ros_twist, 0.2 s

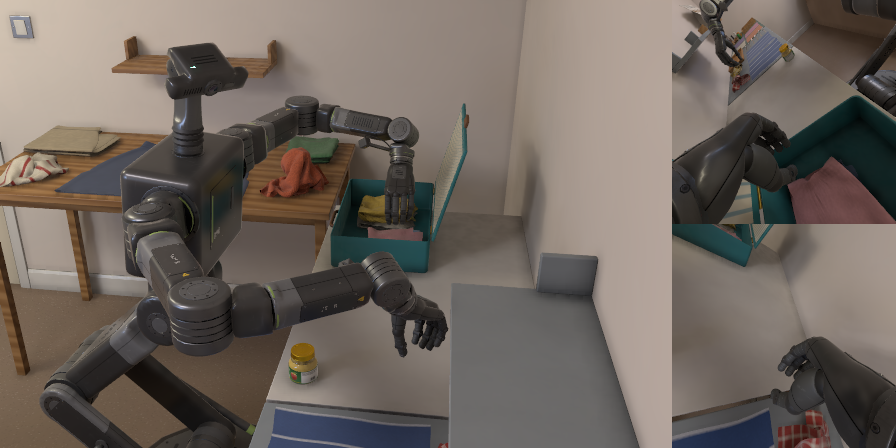R 534 -211 151, 0 1 -100, 52 86 1, 28, tips 15 25 124, 21 68 125, 4 69 125, -13 69 122, -27 71 109. L 412 365 138, 0 0 -100, -7 100 0, 29, tips 15 -25 124, 21 -68 125, 4 -69 125, -13 -69 122, -27 -71 109. Base. Camera 644 -1337 951, -20 88 -44, 98 22 0

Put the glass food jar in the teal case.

right_twist: {linear: {x: 0.000, y: 0.002, z: 0.000}, angular: {x: 0.00, y: 0.00, z: 0.00}}
right_gripper: {position: 0.029}
right_thumb: {thumb_x: 0.000, thumb_y: 0.000, thumb_z: 0.000}
right_index: {index_x: 0.000, index_y: 0.000, index_z: 0.000}
right_middle: {middle_x: 0.000, middle_y: 0.000, middle_z: 0.000}
right_ring: {ring_x: 0.000, ring_y: 0.000, ring_z: 0.000}
right_little: {little_x: 0.000, little_y: 0.000, little_z: 0.000}
left_twist: {linear: {x: -0.023, y: -0.177, z: 0.047}, angular: {x: 0.00, y: 0.00, z: 0.00}}
left_gripper: {position: 0.049}
left_thumb: {thumb_x: 0.000, thumb_y: 0.061, thumb_z: 0.000}
left_index: {index_x: 0.000, index_y: -0.058, index_z: 0.000}
left_middle: {middle_x: 0.000, middle_y: -0.056, middle_z: -0.001}
left_ring: {ring_x: 0.000, ring_y: -0.064, ring_z: 0.000}
left_little: {little_x: 0.000, little_y: -0.045, little_z: 0.000}
cmd_vel: {linear: {x: 0.000, y: 0.000}, angular: {z: 0.00}}
